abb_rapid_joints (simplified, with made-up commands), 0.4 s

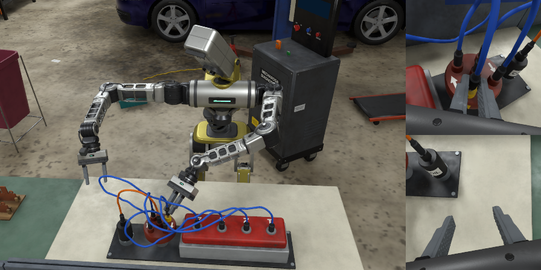R joints 104 95 -105 97 95 -59 -13, 437 -500 184, 49 12 -86, 25 -97 0, 60. L joints 89 -5 -110 75 35 -40 79, 555 -188 157, 66 -50 -56, -60 -80 0, 15. Torso joints 403. Base. Camera 1490 17 1185, -81 -6 -58, -6 100 -2
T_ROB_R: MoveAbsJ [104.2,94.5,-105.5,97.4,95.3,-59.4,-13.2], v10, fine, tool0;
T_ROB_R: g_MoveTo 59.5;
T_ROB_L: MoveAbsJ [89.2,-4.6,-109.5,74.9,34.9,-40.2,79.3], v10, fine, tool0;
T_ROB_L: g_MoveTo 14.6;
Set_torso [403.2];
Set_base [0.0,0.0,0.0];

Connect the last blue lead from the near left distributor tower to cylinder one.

T_ROB_R: MoveAbsJ [104.2,94.4,-105.5,97.2,95.3,-59.3,-13.2], v10, fine, tool0;
T_ROB_L: MoveAbsJ [87.3,-5.2,-109.9,73.4,33.6,-39.7,79.4], v40, fine, tool0;
T_ROB_L: g_MoveTo 0.1;
